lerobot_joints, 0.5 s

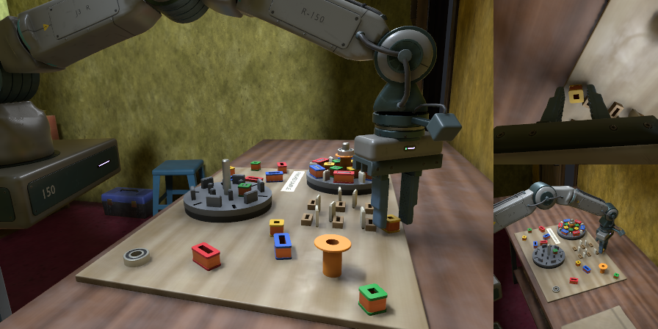R joints 4 67 -14 52 15 63 53, 737 -118 832, -1 0 -100, -94 -34 1, 33. Torso joints 517. Camera 579 -613 1042, -10 96 -25, 99 9 -5
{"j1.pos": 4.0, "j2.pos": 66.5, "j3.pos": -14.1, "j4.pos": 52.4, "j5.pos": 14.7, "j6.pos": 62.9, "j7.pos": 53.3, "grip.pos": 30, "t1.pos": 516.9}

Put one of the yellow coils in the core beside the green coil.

{"j1.pos": 4.0, "j2.pos": 65.7, "j3.pos": -14.1, "j4.pos": 52.6, "j5.pos": 14.6, "j6.pos": 63.5, "j7.pos": 53.3, "grip.pos": 0, "t1.pos": 516.9}
